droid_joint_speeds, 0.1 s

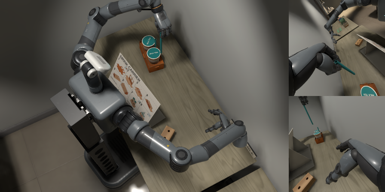R joints 26 96 -38 81 156 -78 -36, 450 -420 218, -41 59 -70, 83 56 -1, 96, tips 17 -13 122, 29 104 124, 6 107 125, -18 107 121. L joints 75 55 -34 97 118 -91 -29, 526 70 440, -2 -4 -100, 9 99 -5, 4, tips 17 -35 124, 24 -58 125, 6 -53 124, -13 -50 121. Torso joints 705. Base. Camera -148 -685 1792, 24 35 -90, 77 -64 -4

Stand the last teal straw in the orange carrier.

[0.00, 0.00, 0.00, 0.00, 0.00, 0.00, 0.00, 0.00, 0.000, 0.000, 0.000, 0.000, 0.000, 0.000, 0.000, 0.000, 0.000, 0.000, 0.000, 0.000, -0.24, 0.18, 0.17, -0.36, 0.13, -0.34, -0.55, 1.00, 0.000, 0.000, 0.000, 0.000, 0.000, 0.000, 0.000, 0.000, 0.000, 0.000, 0.000, 0.000, 0.000, 0.000, 0.000, 0.00]
